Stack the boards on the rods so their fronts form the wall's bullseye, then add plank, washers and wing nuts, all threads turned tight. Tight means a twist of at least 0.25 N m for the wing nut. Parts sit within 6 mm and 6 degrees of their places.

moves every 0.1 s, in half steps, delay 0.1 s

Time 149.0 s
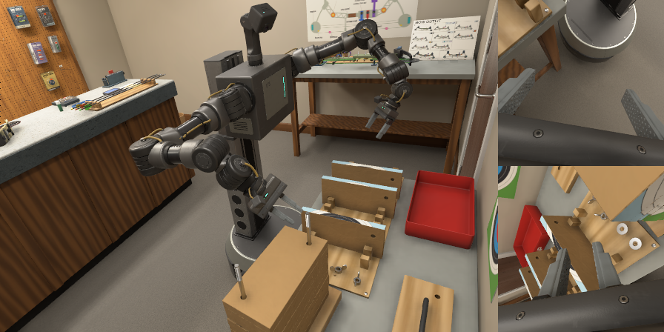C530 R517642421564576494430555455030e420594449 L619665577447585497494500600110e624566626

R592518543489460548500
R595520537491460550500e689440447
R594520530491462550500e699422471
R594522521489462548500e705412496
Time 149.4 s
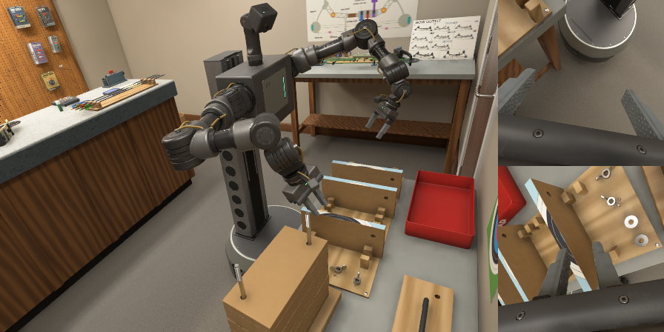C530 R533646428540592502431531435030e447586439 L619665577447585497494500600110e624566626

R592526517489462548500e710416523
R589534509489468540500e696442540
R583542500490476530500e670480546
R558548498496486516500e611508533
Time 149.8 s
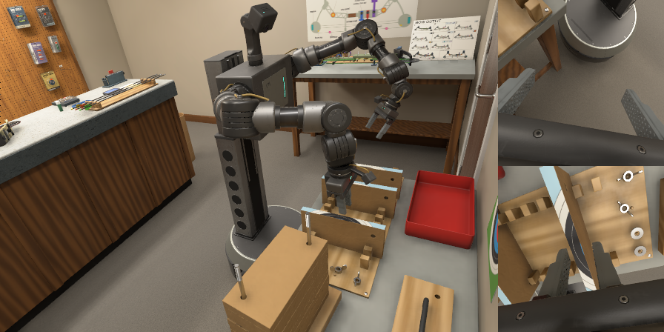C530 R554652431505600501445504416030e496570444 L620665577447585497494500600110e624566626

R528548500499494507500e555524515
R504532499
hold
R500500500
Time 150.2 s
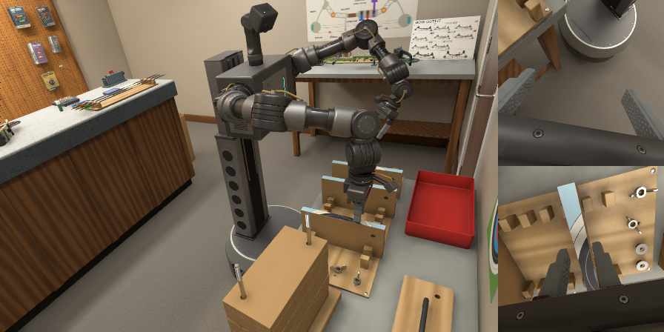C530 R559660431499600500449500414030e503574445 L619665577447585497494500600110e624566626

hold
hold
hold
hold
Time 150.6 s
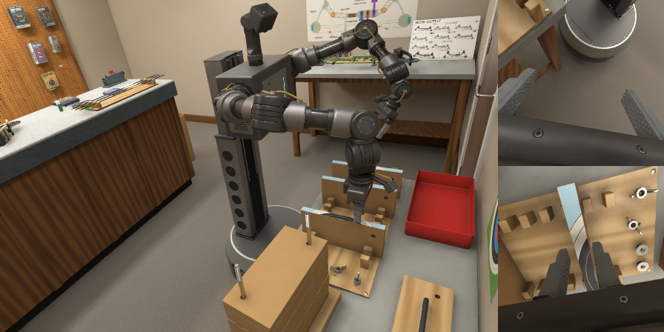C530 R560660431500600500449500414030e503574445 L620665577447585497494500600110e624566626

R499500499
hold
hold
hold
R500530500
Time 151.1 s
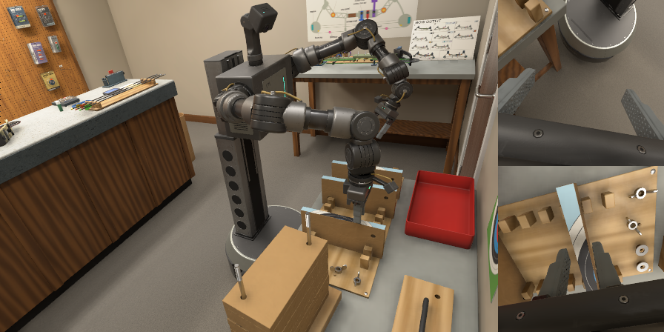C530 R559660431500600500449500414030e503574445 L619665577447585497494500600110e624566626

R499554501
R499560501
R500540500
R500520500
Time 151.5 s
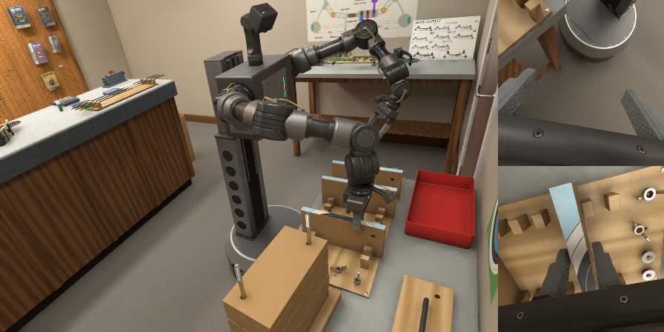C530 R559670431499600500449500414030e504580445 L620665577447585497494500600110e624566626

hold
hold
R500500500501500499470
hold
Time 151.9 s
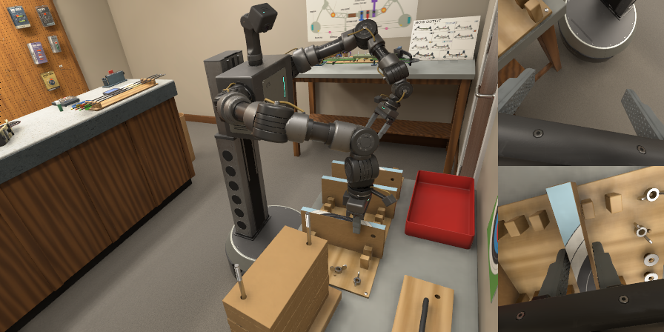C530 R559671431500600500449500414030e504580444 L619665577447585497494500600110e624566626

hold
hold
hold
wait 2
R500470500
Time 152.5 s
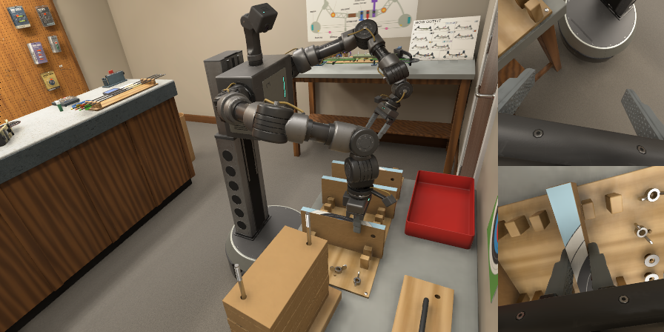C530 R559671431500600501449501414020e504580444 L619665577447585497494500600110e624566626

R500440500
R501402501
R499384501499500501500e497418520
R500368503e498402528
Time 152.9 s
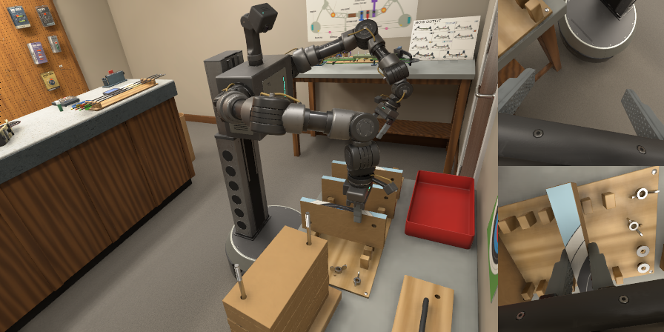C530 R559654431500600500449501414020e502570446 L619665577447585497494500600110e624566626

R500366503504500499500e496404533
R496380510518506490500e475432517
R490398516532512481500e450468496
R475422517541524473500
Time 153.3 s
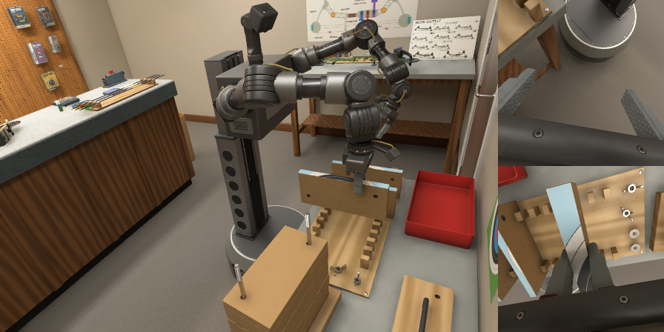C530 R559630433507599511446513417020e497556449 L620665578447585497494500600110e624566626

R462436513542532468500
R444444506542538466500
R431446499539538463500
R416446486535540461500
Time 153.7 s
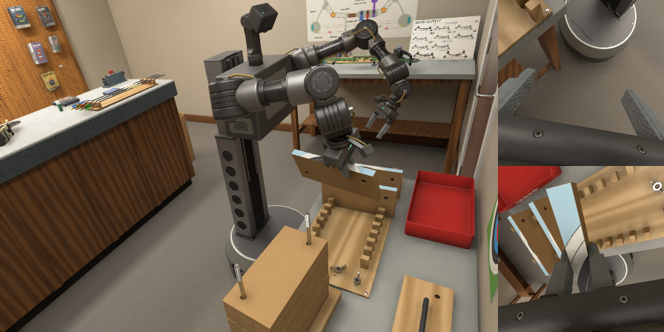C530 R549618434535588532436547440020e469563441 L619665577447585497494500600110e624566626

R408450472533540460500
R403454459529540459500
R400462450526540456500
R406468442522540454500
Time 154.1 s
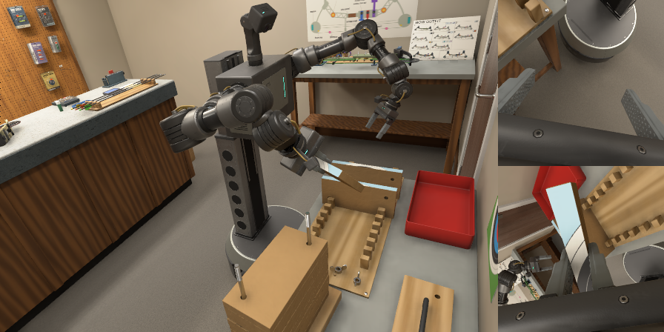C530 R533610428563569534439572466020e444575441 L619665577447585497494500600110e624566626

R413474435521540453500
R424480426516540452500
R431486419512542450500e417600553
R438486412508542449500e437598550
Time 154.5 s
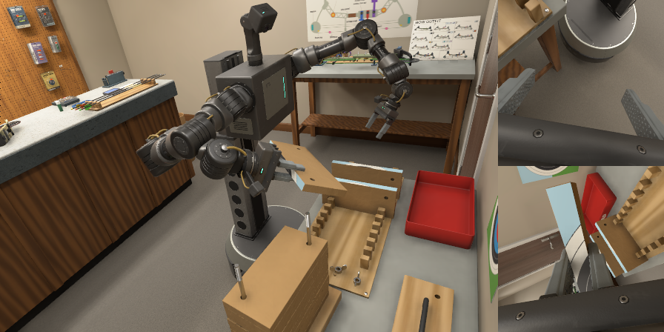C530 R514605412592536516464593493020e416600452 L619665577447585497494500600110e624566626

R441486406505542449500
R435488398501542453500
R429490389497546460500e481570534
R424494384495550476500e490548524
